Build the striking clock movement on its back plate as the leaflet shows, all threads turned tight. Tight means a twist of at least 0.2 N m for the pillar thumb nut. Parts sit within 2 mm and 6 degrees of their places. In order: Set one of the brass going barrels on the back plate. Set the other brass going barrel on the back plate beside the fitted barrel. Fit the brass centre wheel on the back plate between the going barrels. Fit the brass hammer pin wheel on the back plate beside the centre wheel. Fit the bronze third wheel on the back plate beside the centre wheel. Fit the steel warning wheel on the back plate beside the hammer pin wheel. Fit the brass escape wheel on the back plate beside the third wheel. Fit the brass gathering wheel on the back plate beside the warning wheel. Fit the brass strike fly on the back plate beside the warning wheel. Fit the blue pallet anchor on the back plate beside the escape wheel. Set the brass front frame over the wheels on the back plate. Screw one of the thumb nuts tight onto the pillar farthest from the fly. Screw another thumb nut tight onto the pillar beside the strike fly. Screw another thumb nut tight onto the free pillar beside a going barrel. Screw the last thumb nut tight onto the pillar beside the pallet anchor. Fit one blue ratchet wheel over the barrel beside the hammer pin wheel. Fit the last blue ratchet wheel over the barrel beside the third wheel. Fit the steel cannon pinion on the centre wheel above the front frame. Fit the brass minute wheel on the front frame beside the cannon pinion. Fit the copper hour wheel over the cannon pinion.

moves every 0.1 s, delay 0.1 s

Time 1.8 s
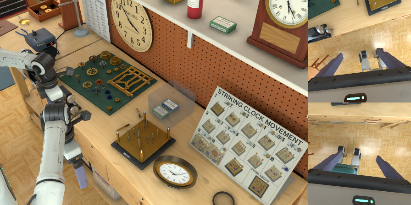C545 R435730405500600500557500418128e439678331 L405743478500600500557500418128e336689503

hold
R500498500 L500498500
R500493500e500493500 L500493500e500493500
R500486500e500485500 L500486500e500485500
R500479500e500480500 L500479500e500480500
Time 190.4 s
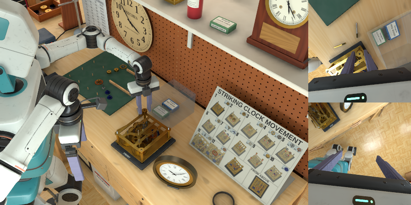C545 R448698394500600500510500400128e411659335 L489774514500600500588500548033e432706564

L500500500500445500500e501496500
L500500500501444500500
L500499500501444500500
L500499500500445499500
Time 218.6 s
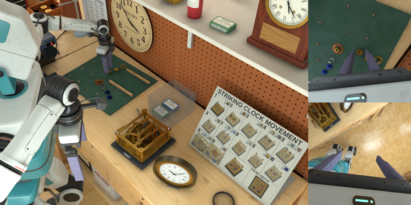C545 R448698394500600500510500400128e410660336 L437790610500600500530500595041e366705591

hold
L500506500
L500511500
L499512500
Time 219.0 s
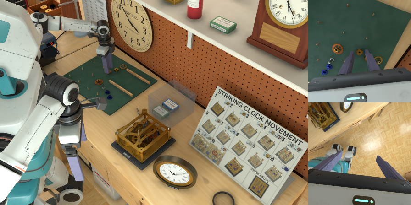C545 R448698394500600500510500400128e410660336 L437791610500600500530500595041e366705591

L500509500
L500505500
hold
hold
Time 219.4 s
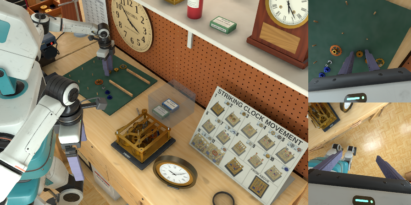C545 R448698394500600500510500400128e410660336 L437795610500600500530500595041e367705591

L500500499500500500473
hold
L500500500
hold
hold
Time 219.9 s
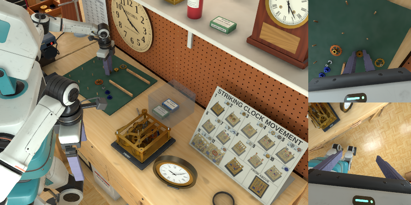C545 R448698394500600500510500400128e410660336 L437795610500600500530500595024e367705591

hold
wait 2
L500488499
L501475497
L502464488
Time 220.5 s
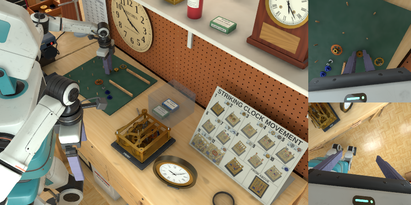C545 R448698394500600500510500400128e410660336 L437791609500600500530500595024e367705591

L504460477500498501500
L507462462500491501500
L509468449499482501500
L510476441499474500500
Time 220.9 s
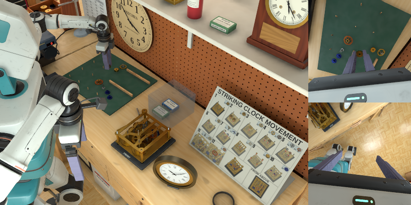C545 R448698394500600500510500400128e410660336 L439775597500600501521499598024e364704591

L511483437499470500500
L511488436499469500500
L512492435499468501500
L512495435499468501500
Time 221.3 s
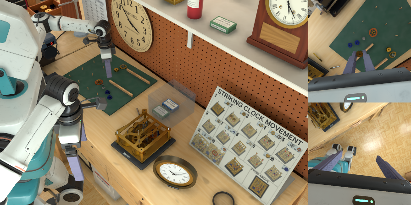C545 R448698394500600500510500400128e410660336 L444768570500600501477499597024e370704591

L512497435499469500500e542503497
L511498435500468500500e546501494
L511499436500468500500
L511500436499468500500
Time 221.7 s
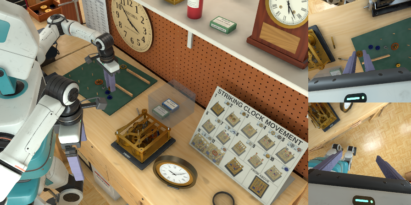C545 R448698394500600500510500400128e410660336 L449767542500600501435499576024e389706590

L512500435499468499500
L512500435499468499500
L511500436499470500500
L511500437499478500500e551500460
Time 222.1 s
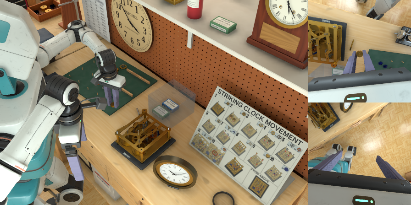C545 R448698394500600500510500400128e410660336 L454767514500600501408500539024e414708580

L511500439499488500500e546497457
L509501447499494499500e536499460
L507502458
L505506474499498500500
